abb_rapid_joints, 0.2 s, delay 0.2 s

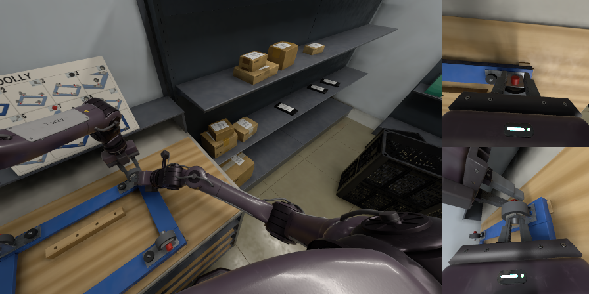R joints 25 7 -46 84 -23 -29 84, 561 165 82, 52 71 -47, 20 -64 -74, 17. L joints 98 14 -127 53 -67 29 -32, 618 185 84, -5 -2 -100, 29 -96 0, 36. Torso joints 773. Base. Camera 131 -26 643, 63 -23 -74, -34 -94 0
T_ROB_R: MoveAbsJ [25.1,7.0,-46.0,84.4,-23.3,-28.9,84.3], vmax, fine, tool0;
T_ROB_R: g_MoveTo 16.6;
T_ROB_L: MoveAbsJ [97.5,14.1,-126.6,52.7,-67.2,28.9,-32.1], vmax, fine, tool0;
T_ROB_L: g_MoveTo 35.9;
Set_torso [772.5];
Set_base [0.0,0.0,0.0];

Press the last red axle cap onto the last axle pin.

T_ROB_R: MoveAbsJ [25.2,6.9,-45.9,84.1,-23.4,-28.7,84.3], vmax, fine, tool0;
T_ROB_R: g_MoveTo 35.6;
T_ROB_L: MoveAbsJ [97.5,14.0,-126.6,52.5,-67.2,29.0,-32.1], vmax, fine, tool0;
